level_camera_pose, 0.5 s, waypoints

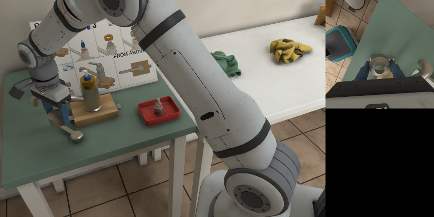R -317 579 635, -1 100 0, -85 -1 53, 55. Base. Camera 687, 0 65 76, 100 0 0
R421645409499600500415499553055 B500500500

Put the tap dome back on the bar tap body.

R435620432500600500400500505043
